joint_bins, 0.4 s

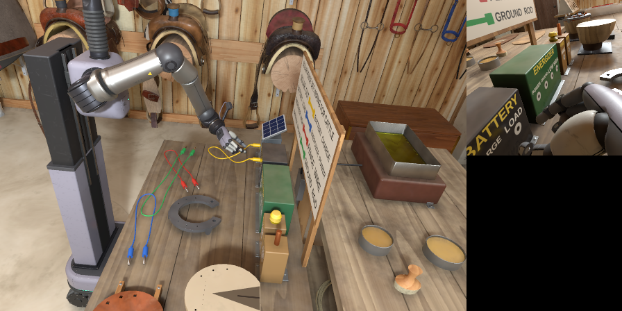R joints 122 -9 27 99 70 73 40, 581 -75 118, 86 0 -51, -1 -100 -1, 16, tips 13 20 105, 13 59 105, 5 37 62, -8 34 56. Torso joints 786. Base. Camera 563 -1122 759, -1 84 -54, 100 6 7

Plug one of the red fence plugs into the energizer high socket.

139 150 149 147 172 133 123 49 128 128 128 128 128 128 128 128 128 128 128 128 128 128 128 128
